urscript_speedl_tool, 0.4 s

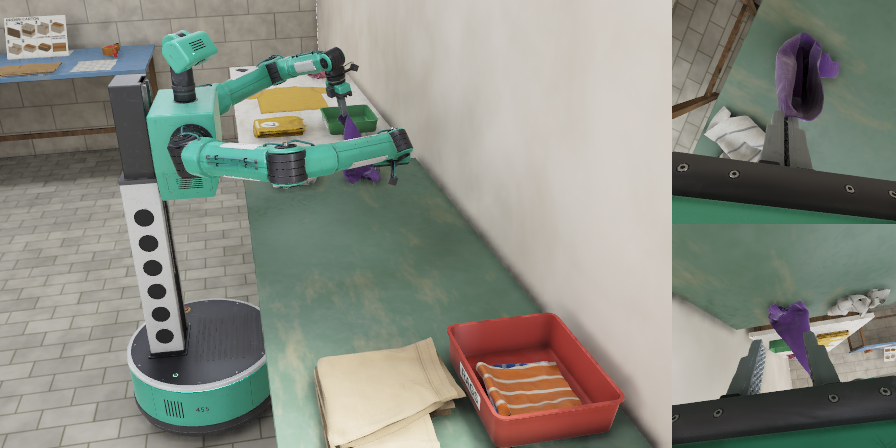R 135 760 1923, -13 63 77, -99 0 -17, 40. L 9 709 2353, 18 98 12, 48 2 -88, 2. Base. Camera 968, -1 45 89, 100 3 0

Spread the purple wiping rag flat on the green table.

speedl(in_tool([0.040, 0.025, -0.001, 0.07, -0.33, 0.03]), a=5) # right
rq_move(156) # right
speedl(in_tool([0.064, 0.074, -0.187, 0.09, -0.01, -0.61]), a=5) # left
rq_move(255) # left
set_base([0.000, 0.000, 0.000])
